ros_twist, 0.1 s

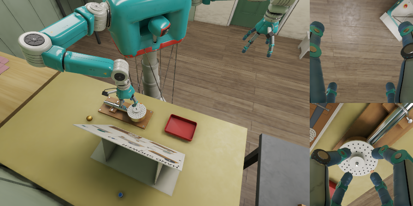R 362 -283 136, 0 -1 -100, -61 79 -1, 46, tips 0 -30 124, 29 0 123, 0 30 123, -30 0 123. L 467 345 326, 0 0 -100, 0 -100 0, 126, tips 0 73 123, 73 0 123, 0 -73 123, -73 0 123. Base. Camera 860 -362 792, -54 24 -81, 44 90 -2

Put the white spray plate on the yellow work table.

right_twist: {linear: {x: 0.034, y: 0.074, z: -0.056}, angular: {x: 0.04, y: -0.06, z: -0.13}}
right_gripper: {position: 0.046}
right_thumb: {thumb_x: 0.000, thumb_y: 0.000, thumb_z: 0.000}
right_index: {index_x: 0.000, index_y: 0.000, index_z: 0.000}
right_middle: {middle_x: 0.000, middle_y: 0.000, middle_z: 0.000}
right_ring: {ring_x: 0.000, ring_y: 0.000, ring_z: 0.000}
left_twist: {linear: {x: 0.000, y: 0.000, z: 0.000}, angular: {x: 0.00, y: 0.00, z: 0.00}}
left_gripper: {position: 0.126}
left_thumb: {thumb_x: 0.000, thumb_y: 0.000, thumb_z: 0.000}
left_index: {index_x: 0.000, index_y: 0.000, index_z: 0.000}
left_middle: {middle_x: 0.000, middle_y: 0.000, middle_z: 0.000}
left_ring: {ring_x: 0.000, ring_y: 0.000, ring_z: 0.000}
cmd_vel: {linear: {x: 0.000, y: 0.000}, angular: {z: 0.00}}
